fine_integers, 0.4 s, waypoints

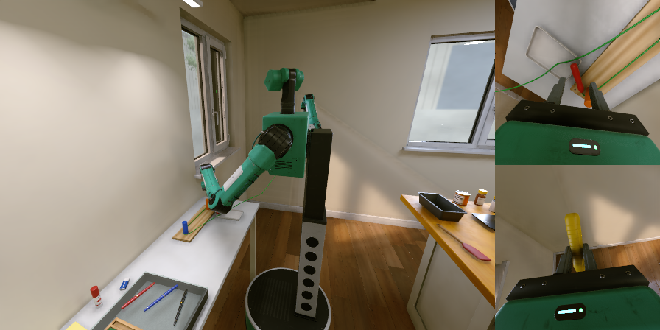R -11 -1054 1457, 9 -79 -61, -99 -5 -9, 21. L 534 -54 963, -10 -12 -99, 88 45 -14, 48. Base. Camera -66 1088 1606, 28 -91 -31, -96 -29 -1
-1136,-105377,145721,17110,-16998,9315,2145,53417,-5423,96257,-16251,-26561,2424,4788,0,0,0

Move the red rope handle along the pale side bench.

-1146,-105358,145741,17113,-16996,9316,19,55829,-9887,91580,-14525,-27393,3067,4788,1,1,-3
